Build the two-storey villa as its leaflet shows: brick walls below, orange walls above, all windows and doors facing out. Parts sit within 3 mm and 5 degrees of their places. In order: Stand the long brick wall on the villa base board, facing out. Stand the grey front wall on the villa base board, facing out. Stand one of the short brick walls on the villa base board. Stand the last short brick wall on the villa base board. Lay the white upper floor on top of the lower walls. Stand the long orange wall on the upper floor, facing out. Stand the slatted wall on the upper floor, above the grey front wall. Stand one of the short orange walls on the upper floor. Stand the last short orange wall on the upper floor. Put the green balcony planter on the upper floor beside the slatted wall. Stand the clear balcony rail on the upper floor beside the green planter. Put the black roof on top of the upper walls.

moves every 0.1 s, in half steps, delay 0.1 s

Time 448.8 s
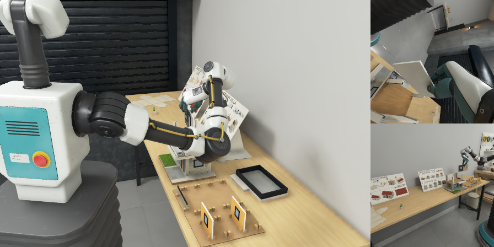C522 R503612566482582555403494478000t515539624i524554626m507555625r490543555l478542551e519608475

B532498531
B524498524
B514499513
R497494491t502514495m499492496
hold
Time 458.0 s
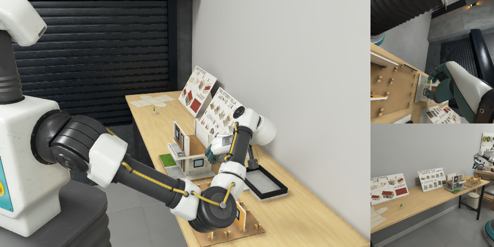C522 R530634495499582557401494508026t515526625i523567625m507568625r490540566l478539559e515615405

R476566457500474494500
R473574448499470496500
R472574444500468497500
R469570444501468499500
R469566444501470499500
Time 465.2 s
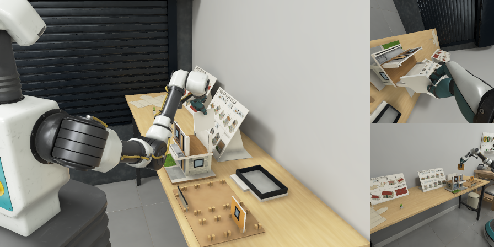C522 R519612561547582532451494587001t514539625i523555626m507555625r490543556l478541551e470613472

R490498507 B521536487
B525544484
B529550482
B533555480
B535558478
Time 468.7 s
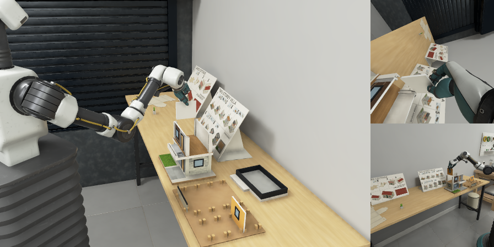C522 R500619612547585525471488595001t514539624i523555626m506555625r490543556l478542551e435618531

hold
R500496500
hold
hold
hold
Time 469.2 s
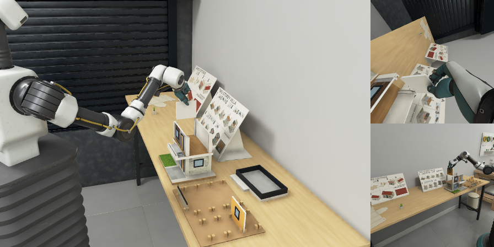C522 R500619612547585525471488595001t514539624i523555626m506555625r490543556l478542551e436618531

R497498500
R497502500
R494506500503502500500
R494508500
R494508500
R497506500
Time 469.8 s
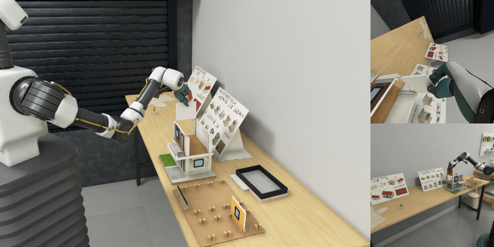C522 R500621612547584526472487595001t514539624i523555626m506555625r490543556l478542551e435619531

R497504500
R497502500i498490496
R496502498
R496502498
R497502500
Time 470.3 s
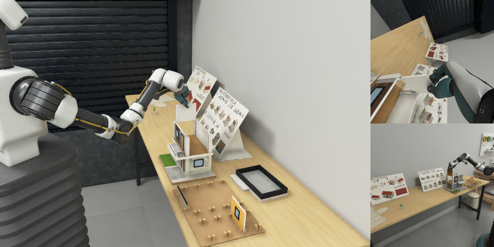C522 R500623612547584526472487595001t514539625i523554626m505555625r490543556l478542551e435620530

R497504500
R497504500
hold
hold
hold
R496526498
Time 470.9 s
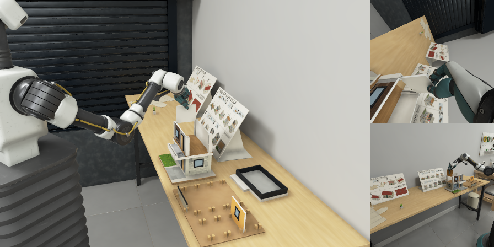C522 R500624612547584526472487595001t514539625i523554626m505555625r490543556l478542551e434621530

R496556498
R496574498
R497564500501502499500
R497552500
R496538498
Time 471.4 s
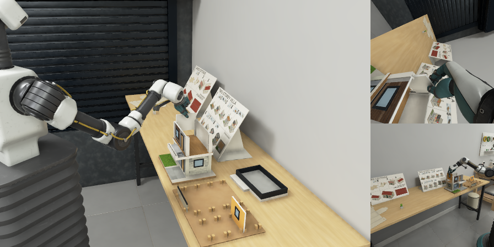C522 R500637612547584526473486595001t514539625i523554626m505555625r490543556l478542551e432626527

R497524500
R496518498
R497506500
hold
hold
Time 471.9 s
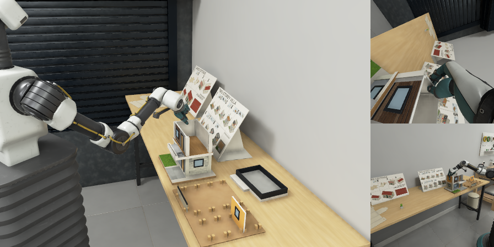C522 R500644612548584526473486595001t513539624i523554626m505555625r490543556l478542551e431628525

Rt501508497i499495498m500496498
Rt500501500i500500501m500499500
Rt500498500i500502500m500502500
Rt500496500i500504500m500504500
Rt501490500i500511499m500511500r500499502l500499501
R499494499t501489499i500512499m500511500r501496504l501497503
R499478499t501493500i500508500m500507500r500499505l501498506
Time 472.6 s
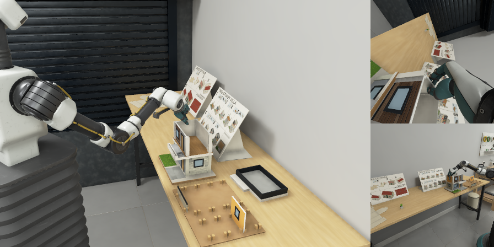C522 R500644612548584526473486595012t513533625i523560626m506560625r490543556l478542551e431628525

R499458496500502500500r500499503l501498505
R512442480500506503500i501500500m501500500r500501504l500500502
R525440460498514507500t501500500r500501503l500500502
R544456436497522508500r500501503l501500502
R554480418497528511500r500500502l501500502
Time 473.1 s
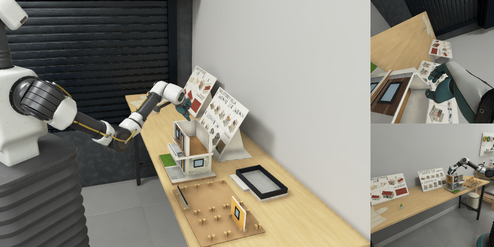C522 R503635608547585523478486596026t515526625i524567625m506567625r490541563l478539557e434626525

R557494407495532513500l501500502
R557492404495532513500r500499501
R552490404497532511500r500499501
R549486403498534510500
R545480402498536510500
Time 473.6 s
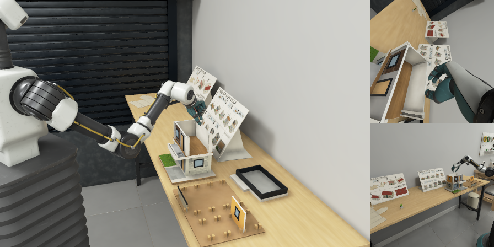C522 R517632585542590509505488599026t515526625i524567625m507567625r490541565l479539560e444628513

R543476401497536508500
R540478400498536507500
R536486402498536507500
R533510407496536507500
R532538414491536505500
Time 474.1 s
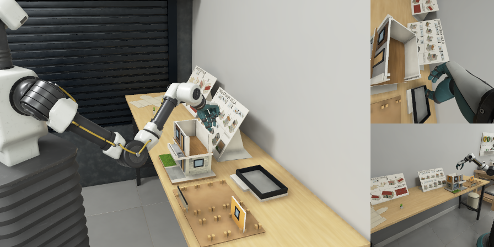C522 R528629559536593496536490593026t515526625i524567625m507567625r490540566l479539560e452628496

R530558419489536505500
R532562417489536503500
R529558414490534501500
R526556411489534500500
R525550407489534500500
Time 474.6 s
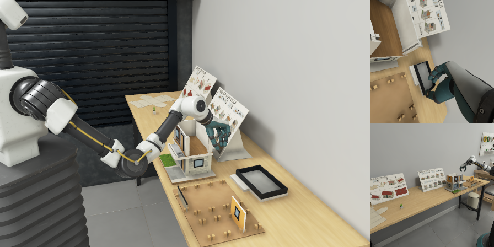C522 R536642537528594478563499578026t515526625i524567625m507567625r490540566l479539560e453630483

R525548407489532497500
R523544406489532494500
R521540403487532493500
R521534400487532490500
R519530399486530488500
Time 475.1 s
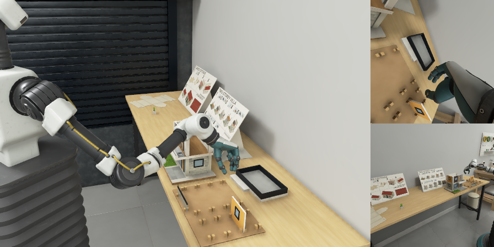C522 R542655513521590462583504556026t515526625i524567625m507567625r490540566l479539560e452631470

R518524397488528487500
R518520400488526487500
R512512420489520488500
R508504448492514491500
R502498473
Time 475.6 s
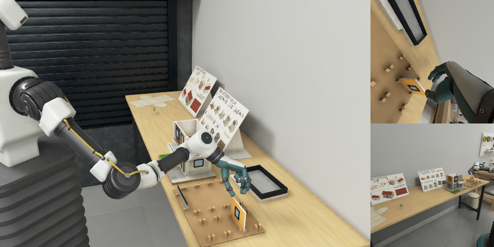C522 R547661488520584449594499535026t515526625i524567625m507567625r490540566l479539560e451629457

hold
hold
hold
R499498501
R499502501
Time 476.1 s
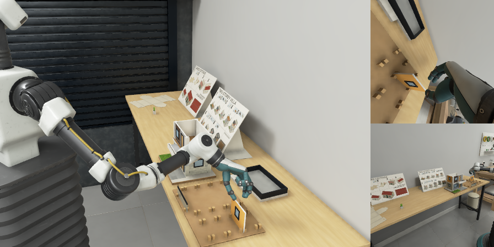C522 R548662484520582446595498532026t515526625i524567625m507567625r490540566l479539560e451629455

R497520500
R497538500
R497542500
R499530501
R499520501500500497500
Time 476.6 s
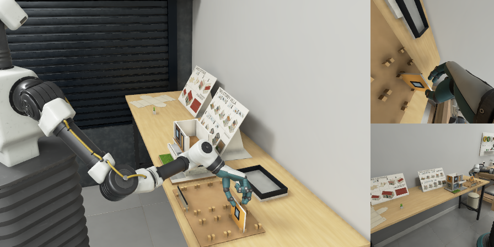C522 R548669484519582446595498532026t515526625i524567625m507567625r490540566l479539560e449631457

R499514501t500506500i500495500m500495500
R497508500
Rt500505500i500495500m500495500
R497498500t500505500i500495500m500495500
R497498500t500505500i500495500m500495500
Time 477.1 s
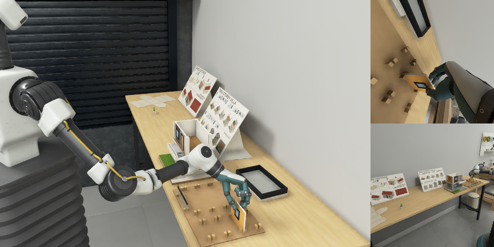C522 R548672484520582446595497532015t515532625i524562625m507562625r490540566l479539560e448633458

R497498500t500505500i500494500m500495500
R497500500t500505500i500494500m500495500
Rt500505500i500494500m500495500
R499500501t500501500i499495500m500497500
Rt501507497i499497498m499498498l500500499
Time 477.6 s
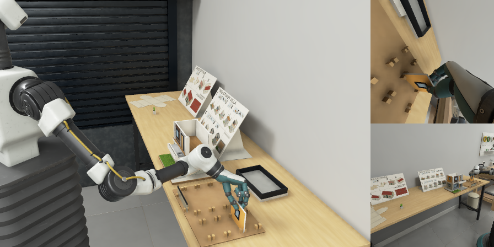C522 R548673484521582447595497532002t515537625i525554626m507555626r490540566l479539560e448633458

Rt502514495i498495497m499496497r500500497l500500497
Rt502518493i498494497m499494497
Ri498493497r500500497l501500497
Ri498492497m500493497r500500497l501501497
R497488500t503515495
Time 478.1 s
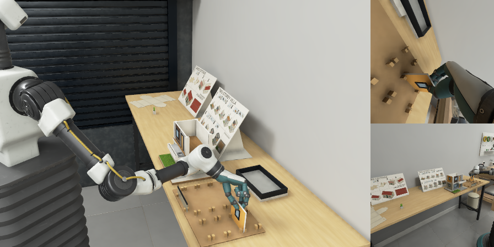C522 R548673484520582447595497532000t514539624i524554626m506555625r490540562l479539556e448633459

R497472500r500500497l500500498
R496454510501498501500l500500498
R491444528503492506500r500501497l500500498
R486446552503482511500
R480458572504474516500
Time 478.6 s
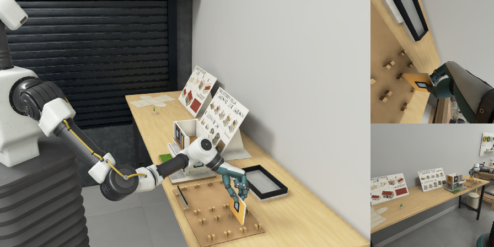C522 R547665487520583448594499535000t515539624i523554626m507555625r490541558l479540553e449631457

R477470583505468517500r499501499l500501499
R475472584507466516500
R477468583507464513500
R474468580505464511500r500501499l500501499
R473464579505464509500
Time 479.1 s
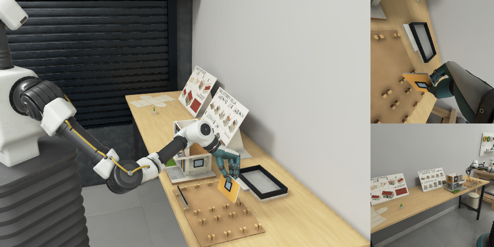C522 R542657508523588458579509561000t515539624i523554626m507555625r490542557l478541552e452630464

R473460576507464507500
R471458574506462506500
R472456572506462503500
R470456570506462503500
R472452566507464502500
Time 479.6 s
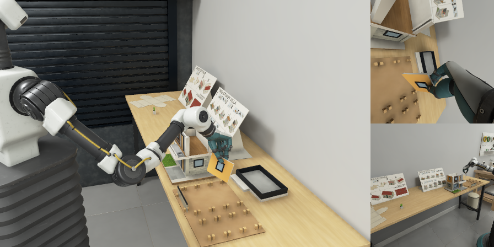C522 R536648528530591471555509583000t515539624i523554626m507555625r490543556l478542551e453630473

R470452564507464499500
R467450562507462496500
R466448560506462494500
R466446557506464494500
R466446554506464494500
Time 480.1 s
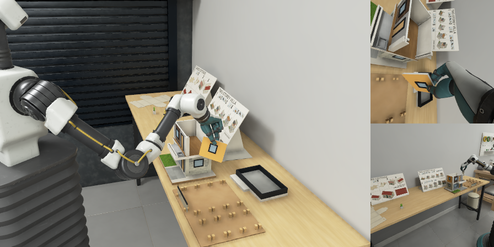C522 R529637544539591487525503597000t515539624i523554626m507555625r490543556l478542551e454629480

R465446553506464492500
R465446550507464490500
R464444549507464490500
R464444546506464489500
R462442544506464486500
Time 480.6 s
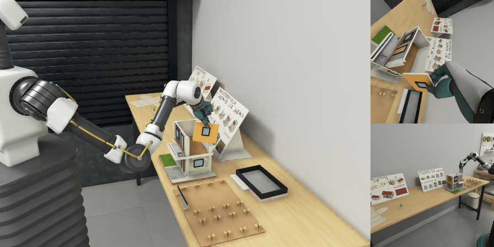C522 R521623558547588505494498600000t515539624i523554626m507555625r490543556l478542551e456626487

R464452540507468487500
R467468535507472487500
R475494523504480490500
R486518511
R494526503
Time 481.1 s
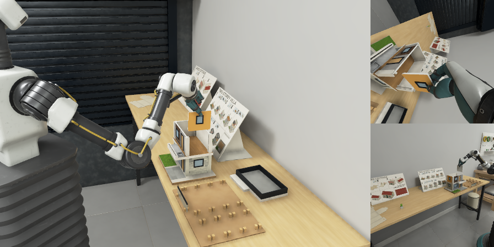C522 R515616567553582521470495595000t515539624i523554626m507555625r490543556l478542551e456625492

R497516500
hold
hold
R496496498500498500500
R497500497
R499506496500496497500
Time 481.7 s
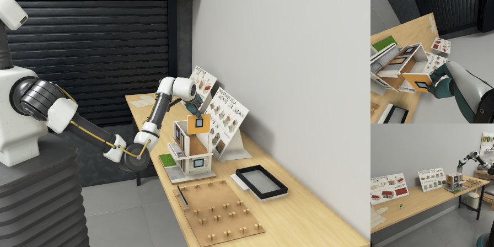C522 R514620567553582522469495595000t515539624i523554626m507555625r490543556l478542551e454627490

R497508497
R497508497500498497500
R496504498
R496502498
R497502500
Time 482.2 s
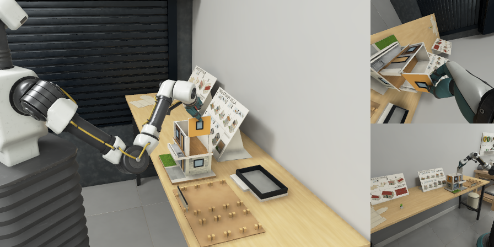C522 R515622567554581523467495594000t515539624i523554626m507555625r490543556l478542551e454628488

R497502500
R497504500
R494504500
R496506498
R497502500
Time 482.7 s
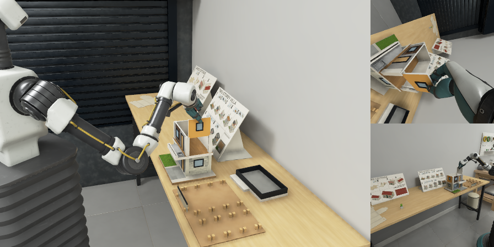C522 R515624567554581523468495594000t515539624i523554626m507555625r490543556l478542551e453629488

R497500500t502514495m499492496
hold
hold
hold
R497526500
R497556500
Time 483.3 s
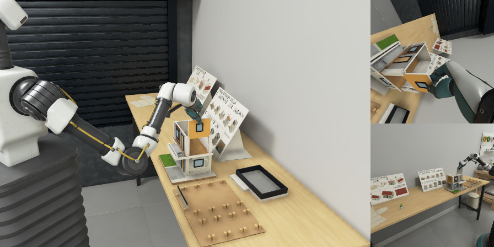C522 R515625567554581523468495594000t515539624i523554626m506554625r490543556l478542551e453629487

R497572500
R497564500
R496552498500498500500
R496538498
R497524500
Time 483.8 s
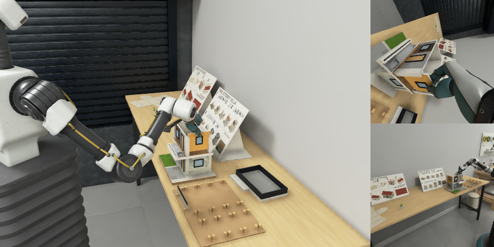C522 R515641567554581523467495594000t515539624i523554626m506554625r490543556l478542551e448634484

R497518500
R497506500
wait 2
Rt502511496i499494498m499494497
Rt501504499i500498499m500498499
Rt500499500i500501500m500501500
Rt500497500i500503500m500503500
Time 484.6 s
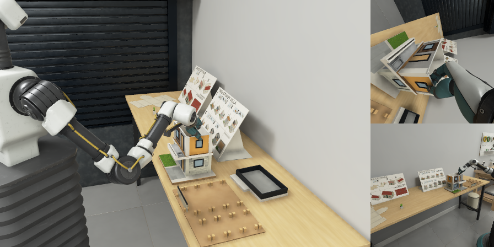C522 R515645567554581523467495594002t515538624i524555626m506555625r490543556l478542551e447636483

Rt500495500i500505500m500505500
R497494500t500487500i500512500m500512500r500500503l500498504
R497486500t500490500m500510500r500499504l500499503
R499472501i500506500r500498507l501498506
R499454501l501500503
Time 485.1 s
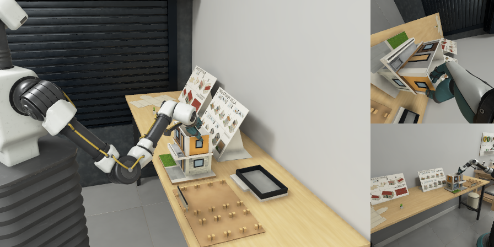C522 R515643567554581523467495594025t514527624i524567626m506567625r490542560l478540554e447635483

R496444501t501500500r500501503l500500503
R494448500r500500502l500500502
R496464498r500500502
R496478498
Rr500499501l501500501
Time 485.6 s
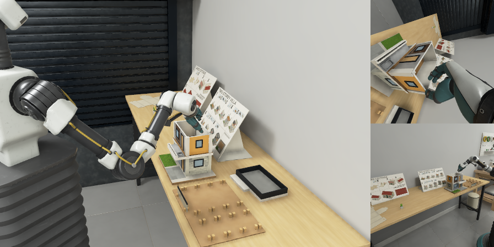C522 R515633567554581523467495594026t515526624i524567626m506568625r490541565l478539558e450632485

R497496500
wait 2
Rt500499500i500502500m500499500
Rt500491502i499511502m499493496
Rt500478502i497525502m499479477
Rt500468499i496531499m500478461
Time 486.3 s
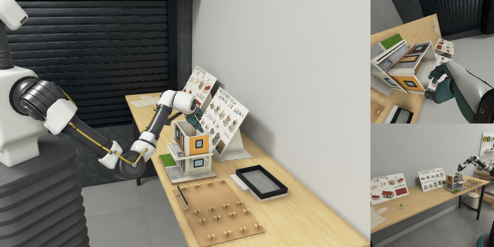C522 R515633567554581523467495594033t515520626i523575627m505562622r490540566l479539559e451632485

Rt500472497i493525496m502488460
Ri494513496m501497479
Rt500493498m500498492
Rm500500495
hold
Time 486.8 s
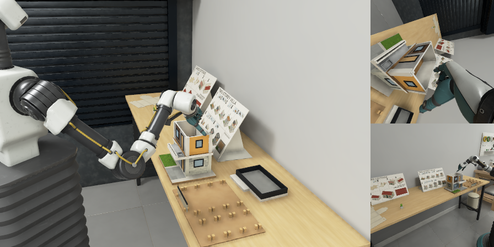C522 R515633567554581523467495594070t515488623i515605624m506543578r490540566l479539559e451632485

B501500502
B505502506
B510504512
B516506519
B521507527
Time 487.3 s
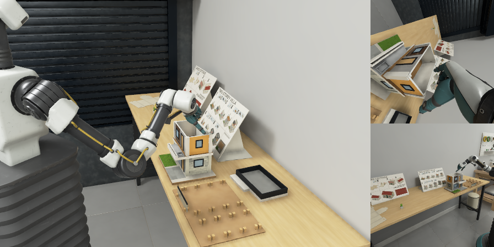C522 R513632572553581525465495593072t515488623i515605624m506544574r490540566l479539559e451632489

B527509533
B531512539
B536514545
B539515549
B542516553
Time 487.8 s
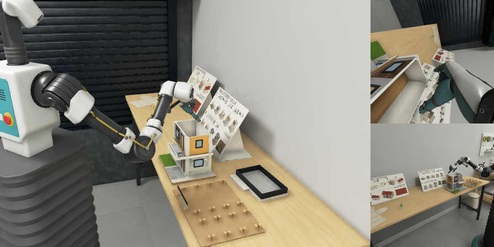C522 R507633609549581531452495588072t515488623i515605624m506544574r490540566l479539559e456632515

B545518557
B547519561
B549520563
B551520565
B552521566
